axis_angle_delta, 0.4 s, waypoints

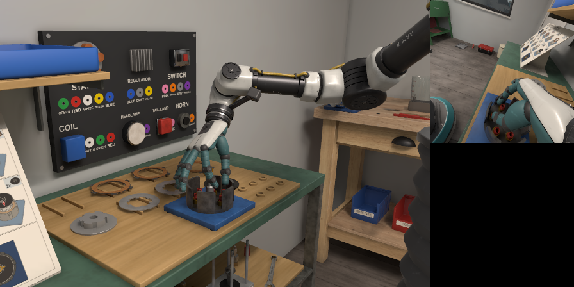R 403 -398 90, -19 31 -93, 77 63 5, 56, tips 20 30 125, 21 63 125, 4 139 114, -16 134 108, -35 118 91. Base. Camera 506 402 405, -11 -95 -27, -99 12 1

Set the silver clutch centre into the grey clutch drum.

position: -0.1 0.0 3.8; rotation: 0.97 0.22 -0.13 0.1; gripper: 5.5; thumb: 0.0 0.0 0.0; index: 0.0 0.0 0.0; middle: 0.0 0.0 0.0; ring: 0.0 0.0 0.0; little: 0.0 0.0 0.0
base: 0.0 0.0 0.0
